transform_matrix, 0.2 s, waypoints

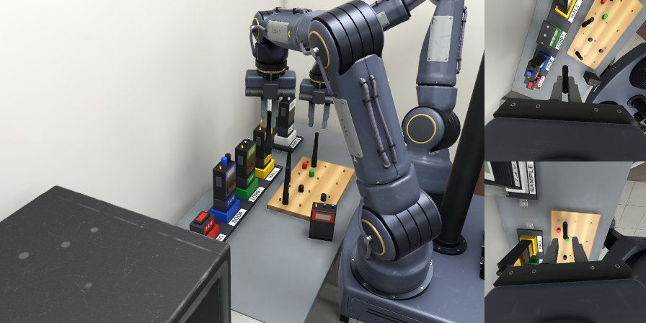R 360 -262 161, 0 0 -100, -98 -17 0, 27. L 406 -11 265, 0 -1 -100, -91 -41 0, 10. Base. Camera 17 915 763, 38 -77 -52, -89 -45 1
right matrix: 0.174 -0.985 -0.004 0.360 -0.985 -0.174 -0.005 -0.262 0.004 0.005 -1.000 0.161; gripper: 0.027
left matrix: 0.409 -0.913 0.001 0.406 -0.913 -0.409 -0.006 -0.011 0.006 0.002 -1.000 0.265; gripper: 0.010
base: 0.000 0.000 0.000

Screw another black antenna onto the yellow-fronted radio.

right matrix: 0.174 -0.985 0.000 0.360 -0.985 -0.174 -0.005 -0.262 0.005 0.001 -1.000 0.157
left matrix: 0.592 -0.806 0.006 0.464 -0.806 -0.592 -0.001 0.056 0.005 -0.005 -1.000 0.288; gripper: 0.000
